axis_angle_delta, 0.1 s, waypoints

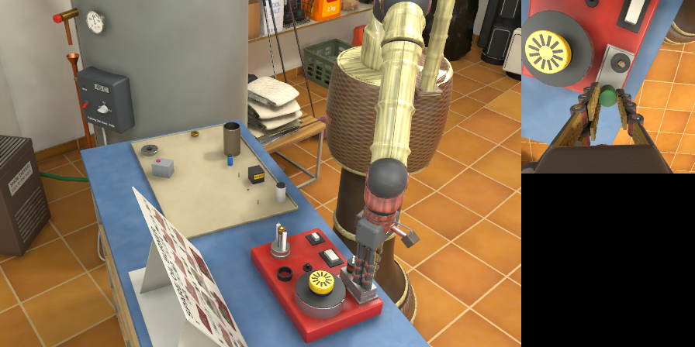R 289 699 116, 0 -2 -100, -78 -62 1, 26. Base. Camera 685 1513 997, -14 -81 -57, -99 15 2

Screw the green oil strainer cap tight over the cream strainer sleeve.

position: 0.0 0.0 0.0; rotation: 0.00 0.00 -1.00 41.4; gripper: 2.1
base: 0.1 0.0 0.0
